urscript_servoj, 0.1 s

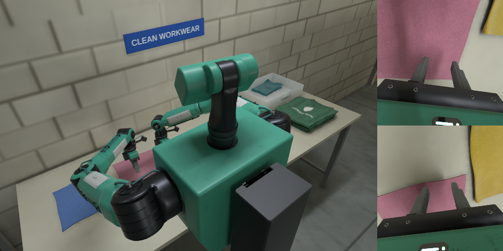R joints 78 20 -107 67 -83 73 -38, 644 -119 80, -19 2 -98, -98 10 20, 46. L joints 65 12 -81 58 75 -88 -50, 658 63 79, -20 0 -98, -98 9 20, 45. Torso joints 761. Base. Camera -309 344 1025, 68 -45 -58, -58 -81 -5
servoj([1.3640, 0.3433, -1.8678, 1.1653, -1.4492, 1.2747, -0.6701]) # right
rq_move(149) # right
servoj([1.1323, 0.2049, -1.4065, 1.0136, 1.3057, -1.5404, -0.8677]) # left
rq_move(150) # left
set_torso([0.761])
set_base([0.000, 0.000, 0.0000])

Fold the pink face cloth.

servoj([1.3480, 0.2763, -1.8789, 1.1012, -1.5244, 1.1885, -0.6310]) # right
servoj([1.1261, 0.2328, -1.4166, 0.9943, 1.2338, -1.4446, -0.9114]) # left
set_base([0.000, 0.000, 0.0001])
